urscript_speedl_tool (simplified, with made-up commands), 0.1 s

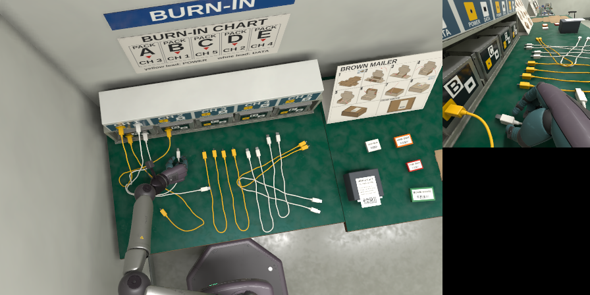R -170 1554 252, -6 76 65, 100 0 8, 10, tips 15 29 124, 15 64 126, 6 43 74, -10 40 66, -21 39 59. Base. Camera 1581, 0 98 19, 100 0 0

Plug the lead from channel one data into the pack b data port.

speedl(in_tool([-0.002, -0.001, 0.028, 0.00, 0.00, 0.00]), a=5)
rq_move(246)
set_thumb([0.001, 0.019, 0.000])
set_index([0.010, -0.028, 0.001])
set_middle([0.000, 0.000, 0.000])
set_ring([0.000, 0.000, 0.000])
set_little([0.000, 0.000, 0.000])
set_base([0.000, 0.000, 0.00])
